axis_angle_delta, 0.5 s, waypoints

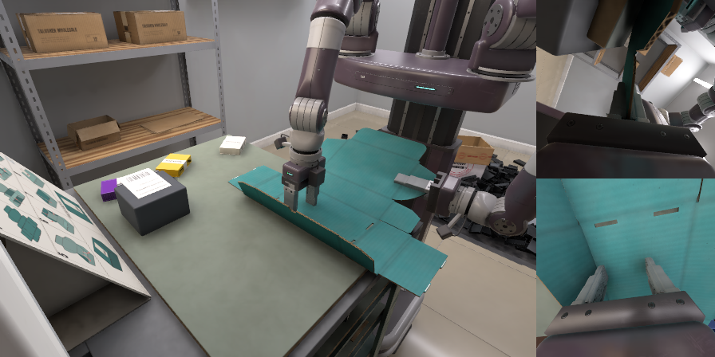R 456 -36 27, 0 0 -100, -100 -1 0, 67. L 232 99 58, 6 -100 -3, 37 -1 93, 7. Base. Camera 925 315 449, -61 -60 -51, -70 71 1

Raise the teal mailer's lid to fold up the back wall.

right position: -0.2 0.0 -0.6; rotation: 0.28 0.38 0.88 0.4; gripper: 6.8
left position: 6.2 0.1 6.7; rotation: -0.01 1.00 0.02 39.0; gripper: 0.0
base: 0.0 0.0 0.0
